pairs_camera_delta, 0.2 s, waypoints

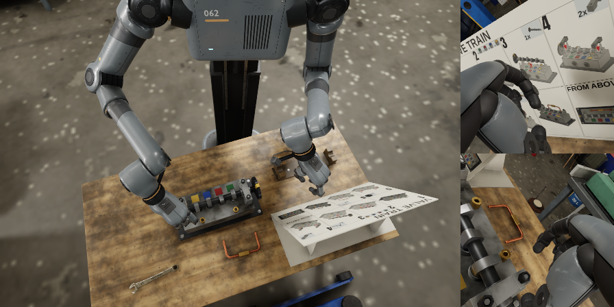R -152 197 855, 2 44 90, 75 58 -31, 36, tips 17 12 114, 27 86 121, 6 44 75, -13 40 67. L 248 101 865, 1 46 89, -76 -57 30, 11, tips 17 -27 108, 26 -65 109, 6 -44 75, -13 -40 67. Base. Camera 1819, 0 -43 -90

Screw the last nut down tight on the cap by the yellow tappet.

R: position x=+0 y=+5 z=+10 rotation rx=-0.1 ry=-0.2 rz=+0.4 grip=-19 thumb thumb_x=+0 thumb_y=+11 thumb_z=-6 index index_x=-1 index_y=-17 index_z=-12 middle middle_x=+0 middle_y=+0 middle_z=+0 ring ring_x=+0 ring_y=+0 ring_z=+0 | L: position x=+0 y=-1 z=+0 grip=+1 thumb thumb_x=+0 thumb_y=+1 thumb_z=+0 index index_x=+0 index_y=+0 index_z=+0 middle middle_x=+0 middle_y=+0 middle_z=-1 ring ring_x=+0 ring_y=+0 ring_z=+0 | base forward=+0 left=+0 turn_left=+0.0
